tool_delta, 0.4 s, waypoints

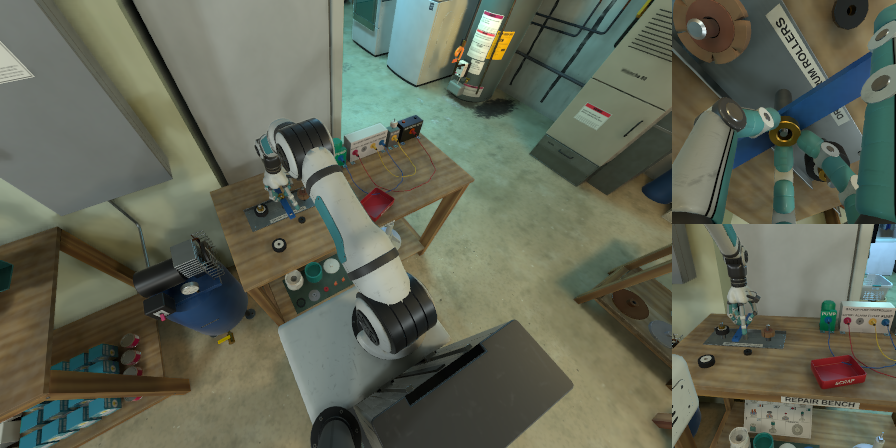R -234 816 691, 0 100 0, -87 0 -49, 23, tips 0 -19 146, 100 -33 140, 12 16 146, -11 15 146, -90 -29 145. Camera 1746, 0 83 55, 100 0 0

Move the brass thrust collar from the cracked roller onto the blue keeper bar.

R500499504500500500502t500499500i500500500m501501500r500501500l499500499
